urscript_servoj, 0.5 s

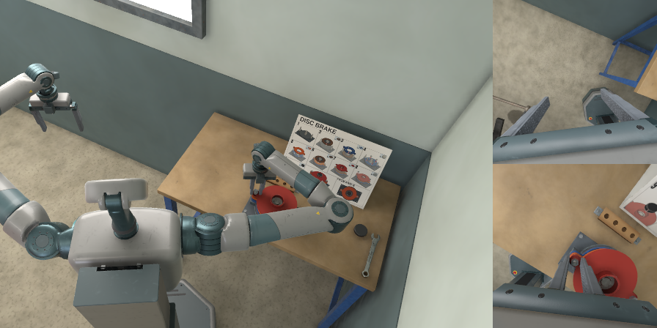R joints 66 87 -62 134 -88 94 50, 382 -444 100, 0 0 -100, -6 -100 0, 27. L joints 118 50 -103 97 -71 97 -133, 595 323 269, 0 0 -100, 0 -100 0, 128. Torso joints 668. Base. Camera -464 -218 1442, 59 -12 -80, -8 -99 8
servoj([1.1485, 1.5126, -1.0734, 2.3335, -1.5354, 1.6435, 0.8750]) # right
rq_move(202) # right
servoj([2.0615, 0.8651, -1.7909, 1.6931, -1.2397, 1.6888, -2.3277]) # left
rq_move(0) # left
set_torso([0.668])
set_base([0.000, 0.000, 0.0000])

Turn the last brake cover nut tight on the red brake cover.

servoj([1.1135, 1.5073, -1.0353, 2.3288, -1.5325, 1.6559, -0.4069]) # right
set_base([0.000, 0.000, 0.0003])
